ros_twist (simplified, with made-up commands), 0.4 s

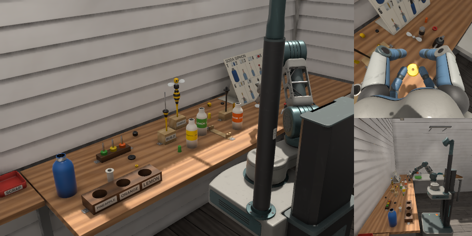R 516 -539 165, 53 -56 -64, -82 -16 -54, 51, tips 0 -34 158, 34 0 157, 0 35 158, -35 0 157. Base. Camera -640 900 859, 73 -54 -41, -61 -80 -3

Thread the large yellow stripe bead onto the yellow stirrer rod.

twist: {linear: {x: 0.077, y: 0.203, z: 0.114}, angular: {x: 0.00, y: 0.01, z: 0.40}}
gripper: {position: 0.047}
thumb: {thumb_x: 0.000, thumb_y: 0.000, thumb_z: 0.000}
index: {index_x: 0.000, index_y: 0.000, index_z: 0.000}
middle: {middle_x: 0.000, middle_y: -0.003, middle_z: -0.001}
ring: {ring_x: 0.003, ring_y: 0.000, ring_z: 0.002}
cmd_vel: {linear: {x: 0.000, y: 0.000}, angular: {z: 0.000}}
